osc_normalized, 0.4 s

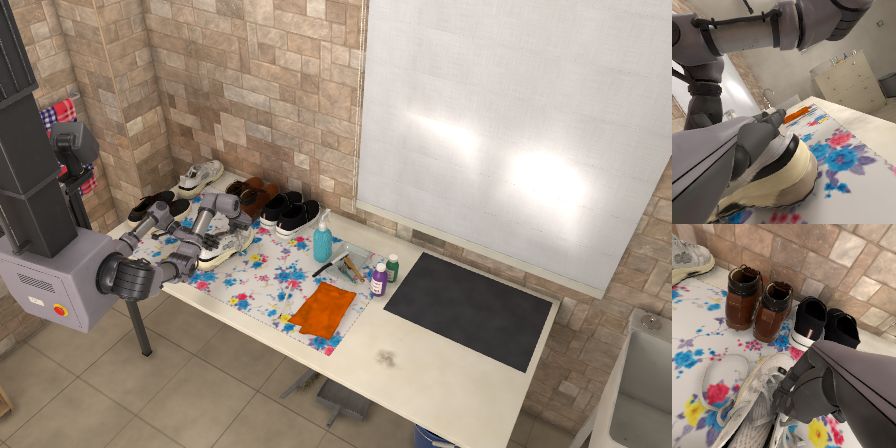R 687 -157 844, -15 26 -95, 93 -28 -22, 0, tips 16 41 125, 21 50 126, 5 44 64, -12 42 57, -27 39 52. L 549 -60 788, -14 -48 -86, -3 87 -48, 30, tips 57 -103 74, 30 -143 97, 5 -153 102, -20 -145 97, -45 -127 79. Base. Camera -802 -1124 2333, 73 25 -64, 35 -94 2

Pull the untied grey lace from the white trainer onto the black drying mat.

[0.005, -0.047, 0.124, 0.002, 0.000, 0.091, 0.99, -0.009, -0.045, 0.022, 0.004, 0.042, 0.025, 0.000, 0.007, -0.005, -0.001, 0.007, -0.006, -0.002, 0.006, -0.005, 0.000, 0.000, 0.000, 0.000, 0.000, 0.000, 0.68, 0.014, 0.006, 0.002, 0.000, 0.000, 0.000, 0.000, 0.000, 0.000, 0.000, 0.000, 0.000, 0.000, 0.000, 0.000, 0.000, 0.000, 0.000]
